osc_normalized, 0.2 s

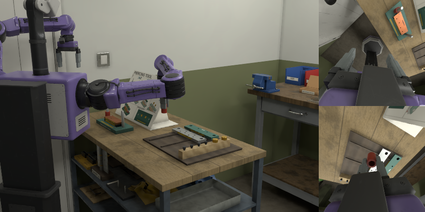R 456 -420 168, 0 -1 -100, 99 -13 0, 27. L 461 89 361, 0 0 -100, 0 -100 0, 94. Base. Camera -1211 -800 621, 94 23 -26, 23 -97 -1

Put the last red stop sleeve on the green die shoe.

[0.067, 0.326, 0.003, -0.003, 0.003, -0.213, 1.00, 0.000, 0.000, 0.000, 0.000, 0.000, 0.000, -1.00, 0.000, 0.000, 0.000]
